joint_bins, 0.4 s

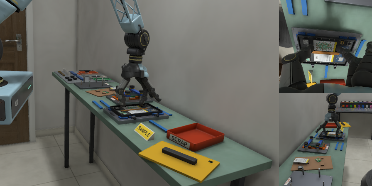R joints -20 32 10 115 -10 34 18, 583 279 56, 1 0 -100, 95 31 1, 72, tips 0 -49 176, 30 124 157, 0 46 178, -30 122 160. Torso joints 469. Camera 334 -782 360, 25 94 -23, 97 -23 8

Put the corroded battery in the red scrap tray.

128 130 127 128 127 126 128 121 128 128 128 128 128 128 128 128 128 128 128 128 128
